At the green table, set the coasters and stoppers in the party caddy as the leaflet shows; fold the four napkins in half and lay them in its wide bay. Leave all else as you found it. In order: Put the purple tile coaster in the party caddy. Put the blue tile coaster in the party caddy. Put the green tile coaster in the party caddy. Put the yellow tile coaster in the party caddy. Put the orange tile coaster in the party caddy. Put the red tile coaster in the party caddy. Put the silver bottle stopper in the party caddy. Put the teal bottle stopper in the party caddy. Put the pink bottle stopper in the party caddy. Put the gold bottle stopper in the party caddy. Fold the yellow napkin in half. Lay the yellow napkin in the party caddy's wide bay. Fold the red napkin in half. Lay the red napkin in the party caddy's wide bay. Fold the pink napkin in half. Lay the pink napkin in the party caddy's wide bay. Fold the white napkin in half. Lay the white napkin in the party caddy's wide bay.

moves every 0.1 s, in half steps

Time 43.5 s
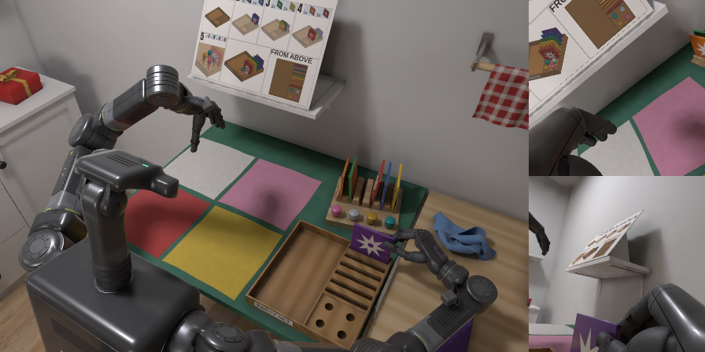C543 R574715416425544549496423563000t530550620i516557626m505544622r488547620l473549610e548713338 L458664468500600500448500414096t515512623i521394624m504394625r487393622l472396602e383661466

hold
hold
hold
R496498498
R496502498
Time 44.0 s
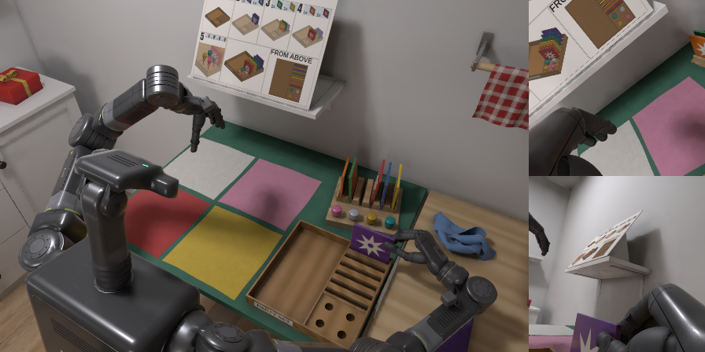C543 R574716416425544550496422563000t530550620i516557626m505544622r488547620l473549610e548714339 L458664468500600500448500414096t515512623i521394624m504394625r487393622l472396602e383661466

R496508498
R496510500
R496510500
R498510499
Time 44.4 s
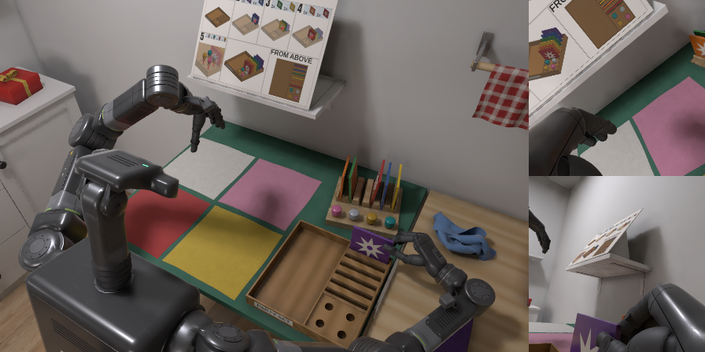C543 R574718416425544550496422563000t530550620i516557626m505544622r488547620l473549610e548714339 L458664468500600500448500414096t515512623i521394624m504394625r487393622l472396602e383661466

R498508499
R496504498
hold
hold
hold
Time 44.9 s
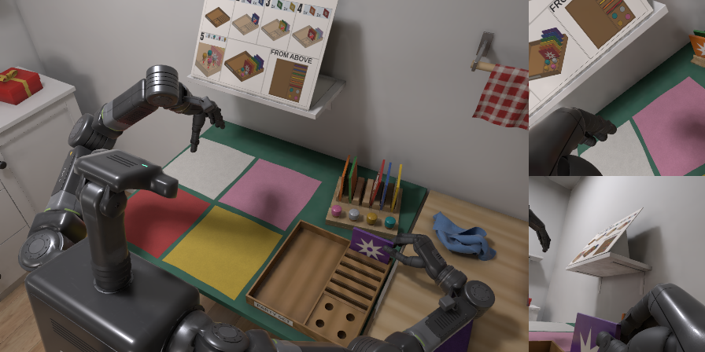C543 R574719416425544550496422563000t530550620i516557626m505544622r488547620l473549610e548715340 L458664468500600500448500414096t515512623i521394624m504394625r487393622l472396602e383661466

R496500500498502499500t495508497i503489497
R496500500497502501500t500499500i500499500
R496500500495504502500i500501500m500501500r500501500l500501500
R496500500493506501500t499500500i499499500
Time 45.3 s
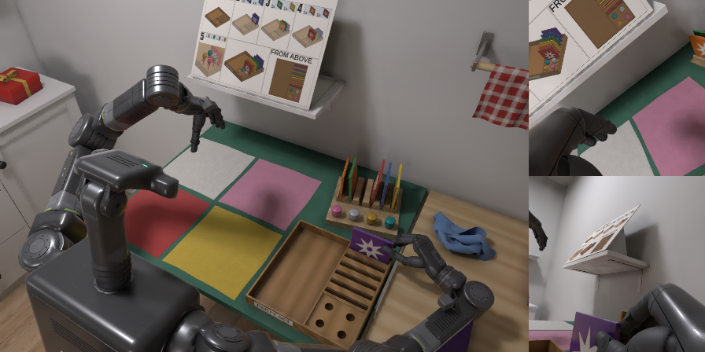C543 R574720416426545550498424565000t532549620i516559627m505545622r488547620l473549609e548715338 L458664468500600500448500414096t515512623i521394624m504394625r487393622l472396602e383661466

R496498500493506501500t498499500i500500499m500501500r500501500
R496498500492506503500l500501500
R496496500489508504500t496492502i500505499m500508501r500508501l499506500
R498496499488510503500t492491503i501502499m500508501l499507500
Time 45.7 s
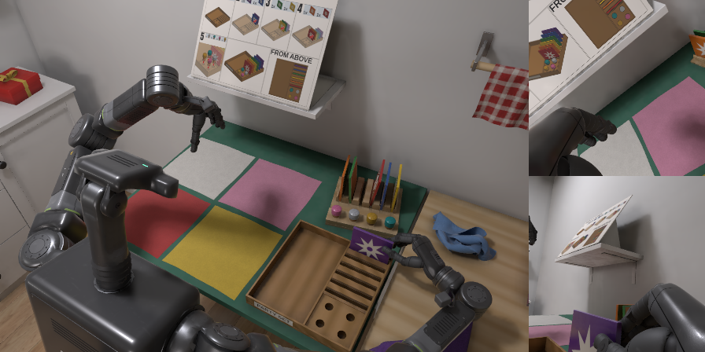C543 R574720416427547551503429570000t530545621i516561626m504550622r488552620l472553609e548717333 L458664468500600500448500414096t515512623i521394624m504394625r487393622l472396602e383661466

R499494497488510503500t489482503i502506499m500513502r500513501l500511500
R499494497488510503500t487485503i503500500m500508503r500507501
R497494496487510505500t485480501i502504500m500511502r500510501l500510500
R496494498485512504500t494493501i502501500r500505501l500507500
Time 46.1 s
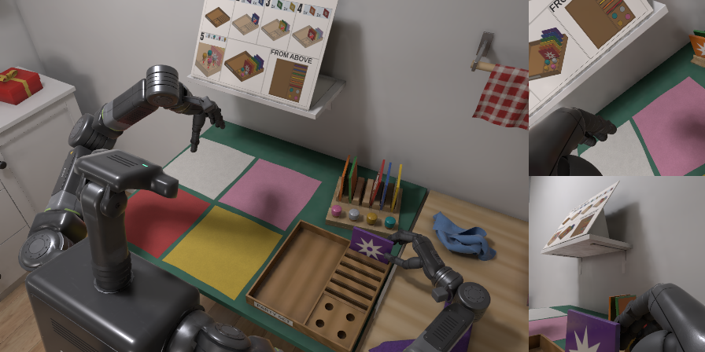C543 R574720416430549551510436576024t514525624i519564625m504562625r488564621l472564610e548716327 L458664468500600500448500414096t515512623i521394624m504394625r487393622l472396602e383661466

R498494499485512504500t499494500i502507500m500510500r500509500l501509500
R499492497485512504500t502502500i502502500m500504500r500503500l500504500
R499492497485512504500t501496500i501507500m500507500r500507500l500508500
R502490496485512504500t501498500i500503500m500503500r500503500l500504500
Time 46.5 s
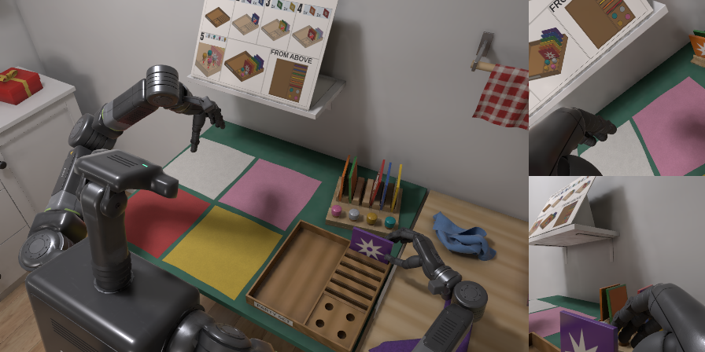C543 R574719416433553552519445581033t515522624i521570625m504570625r488571622l472573610e548715320 L458664468500600500448500414096t515512623i521394624m504394625r487393622l472396602e383661466

R505484494485512504500t500494500i500506500m500506500r500507500l500507500
R511474492485512504500t500497500i500504500
R511466490485512504500
R511466490485512504500
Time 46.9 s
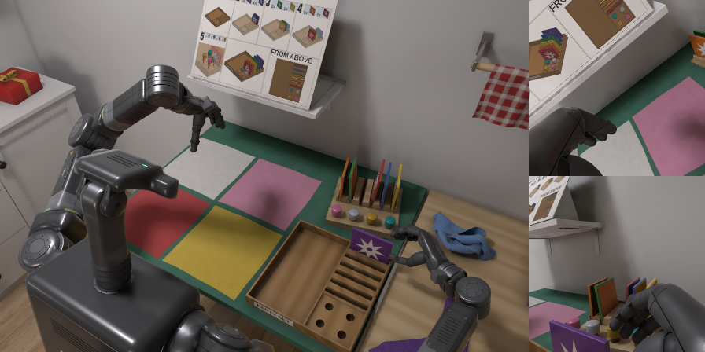C543 R577714414435557551528455585041t515519624i521575625m504575625r488576622l472578610e549710316 L458664468500600500448500414096t515512623i521394624m504394625r487393622l472396602e383661466

R514466489485512504500
R513468491487510505500
R508474493489508504500
R504482495493506501500
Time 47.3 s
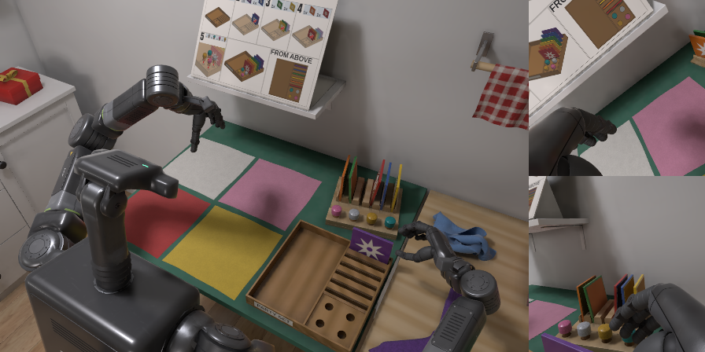C543 R580709413437559550535464586041t515519624i521575625m504575625r488576622l472578610e550705313 L458664468500600500448500414096t515512623i521394624m504394625r487393622l472396602e383661466

hold
hold
hold
hold
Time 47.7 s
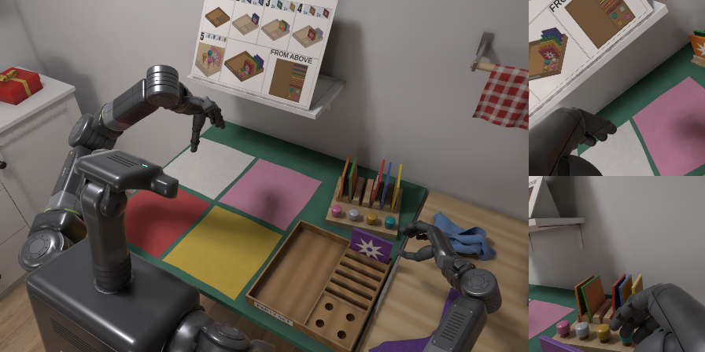C543 R580709413437560550535464586041t515519624i521575625m504575625r488576622l472578610e550704313 L458664468500600500448500414096t515512623i521394624m504394625r487393622l472396602e383661466

hold
hold
hold
hold
Rt500499500i500502500m500501500
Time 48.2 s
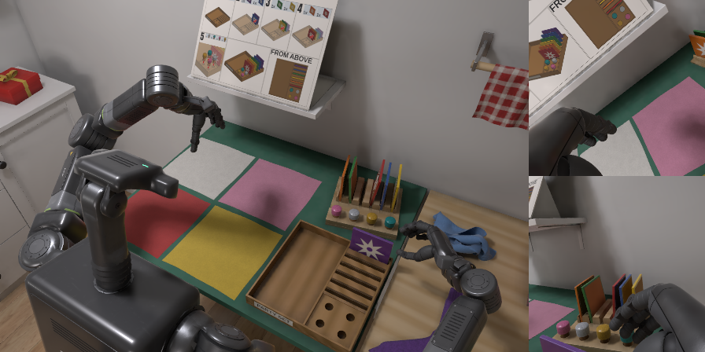C543 R580709413437560550535464586041t515519624i521575625m504575625r488576622l472578610e550704313 L458664468500600500448500414096t515512623i521394624m504394625r487393622l472396602e383661466

Rt500492501i501509501m500506501r500494498l500499500
Rt500482502i502520502m500515502r500478487l503484496
Rt500474500i502522500m501524501r501467467l506466481
Rt501477497i502519497m502524499r502472454l507464460
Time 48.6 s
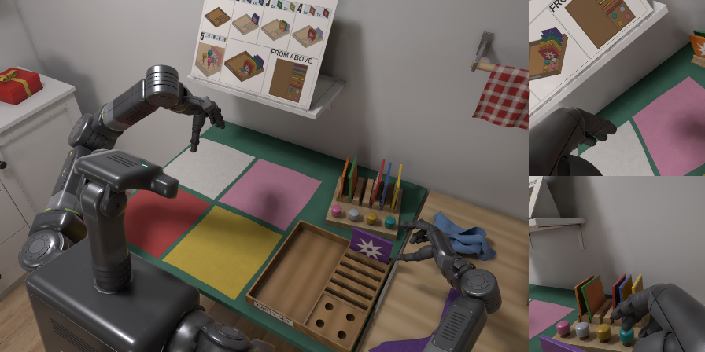C543 R580709413437560550535464586077t515501626i523595627m505590627r488553606l475559604e550704313 L458664468500600500448500414096t515512623i521394624m504394625r487393622l472396602e383661466

Ri501510497m502516498r502488462l503480457
Rm501508499r500498479l501495474
Rr500500493
Rr500500498l501500498
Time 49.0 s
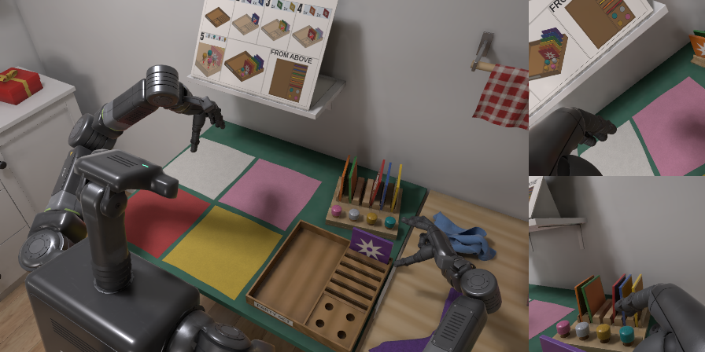C543 R580709413437560550535464586096t516488623i523603625m506606625r489540568l479538563e550704313 L458664468500600500448500414096t515512623i521394624m504394625r487393622l472396602e383661466

Rr501500498
Rl500500498
Rl500500498
hold
hold
Rl500501499
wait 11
Ri500502499
hold
hold
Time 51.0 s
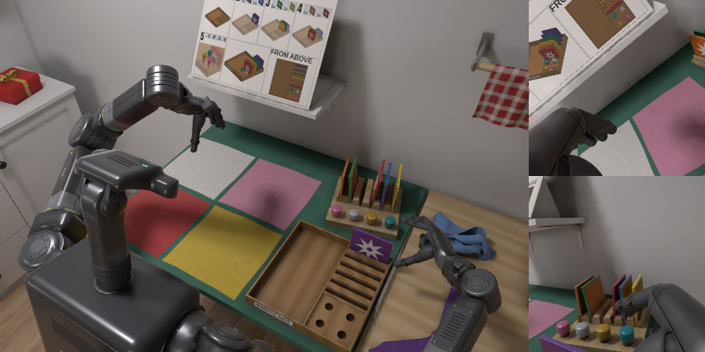C543 R580709413437560550535464586096t516487623i523602625m506607625r490540566l479539560e550704313 L458664468500600500448500414096t515512623i521394624m504394625r487393622l472396602e383661466

hold
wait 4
R498492499500504500500t500502501i500502499m500497500
R497488501497506501500t500503501
R497482505496512503500
